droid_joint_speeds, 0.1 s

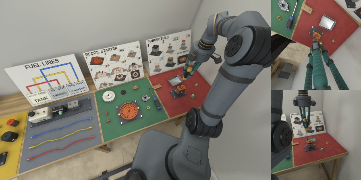R joints 7 -16 14 98 -22 80 -126, 543 33 246, 0 0 -100, 93 38 0, 32. Torso joints 831. Camera 6 191 772, 51 18 -84, 33 -94 0

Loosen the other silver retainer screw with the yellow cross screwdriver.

[-0.31, 0.39, -0.06, 0.09, -0.06, -0.05, 2.15, 0.88, 0.000]
